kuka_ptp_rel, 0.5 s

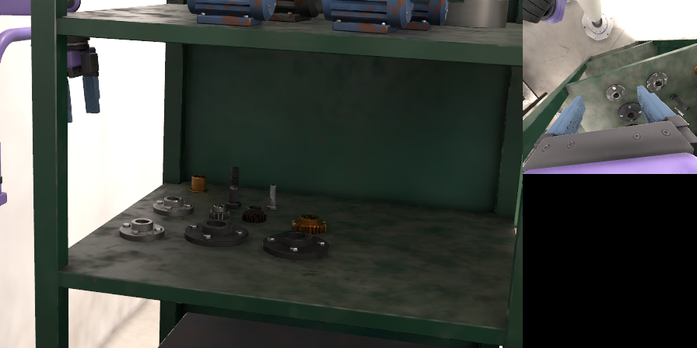R joints 46 -70 -18 108 0 85 30, 296 -9 1220, 9 3 -100, 11 99 4, 94. Camera 1018 -1588 1514, -21 95 -23, 97 23 5

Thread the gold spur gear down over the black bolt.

PTP_REL {A1 -1.41, A2 4.81, A3 4.49, A4 17.25, A5 8.90, A6 -38.77, A7 18.82}
